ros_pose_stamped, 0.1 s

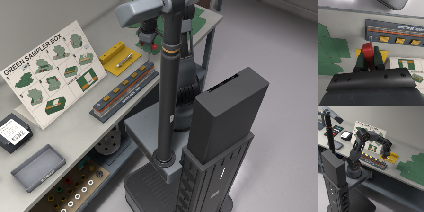R 418 -95 168, -1 0 -100, -55 84 0, 17. Base. Camera -544 569 1168, 50 -38 -77, -59 -81 2
pose: {position: {x: 0.4184, y: -0.0954, z: 0.1676}, orientation: {x: 0.287, y: -0.958, z: -0.001, w: 0.005}}
gripper: {position: 0.0172}
base: {forward: 0.0000, left: 0.0000, turn_left: 0.000}

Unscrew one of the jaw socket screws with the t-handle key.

pose: {position: {x: 0.4176, y: -0.0960, z: 0.1675}, orientation: {x: 0.506, y: -0.862, z: -0.005, w: 0.002}}
gripper: {position: 0.0009}
